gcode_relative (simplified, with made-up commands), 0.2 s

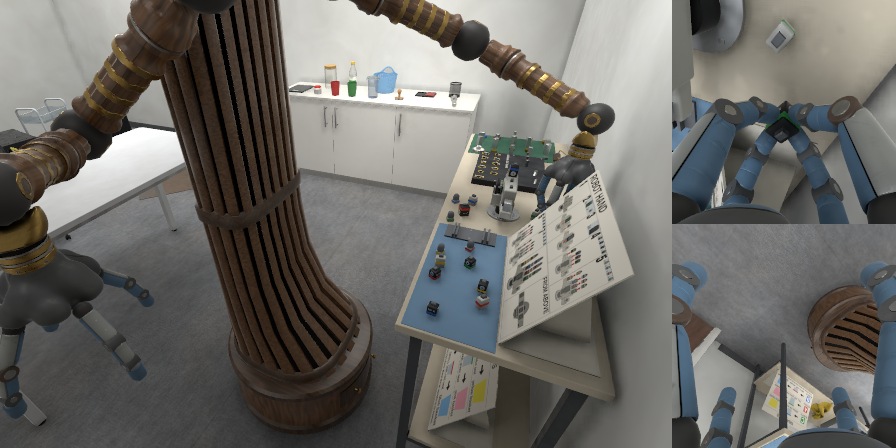R 50 -640 980, 0 0 -100, 0 100 0, 195, tips 0 -110 179, 109 0 179, 0 109 179, -109 0 179. L 777 299 856, -7 -14 -99, 43 89 -16, 23, tips 0 20 178, 20 0 178, 0 -22 178, -19 0 178. Base. Camera 580 -784 1448, -37 74 -56, 90 43 -3

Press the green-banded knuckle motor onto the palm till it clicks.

T1 G91 G1 X-0.3 Y0.4 Z0.3
T2 G91 G1 X-27.1 Y5.4 Z33.0 A0.9 B-0.2 C5.0 S8.3
